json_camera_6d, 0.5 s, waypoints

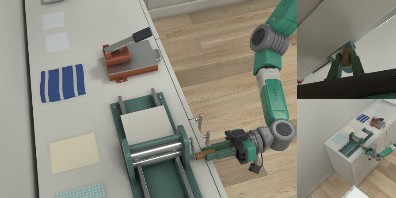R 172 156 1045, -97 22 -13, 21 42 -88, 21. Camera 1741, -5 -63 -77
{"arm": {"position": [0.172, 0.156, 1.045], "rotation": [0.143, 0.882, 0.449, 0.210, 0.417, -0.884], "gripper": 0.021}}

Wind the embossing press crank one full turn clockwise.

{"arm": {"position": [0.176, 0.145, 0.997], "rotation": [0.224, 0.974, -0.022, 0.115, -0.049, -0.992], "gripper": 0.013}}
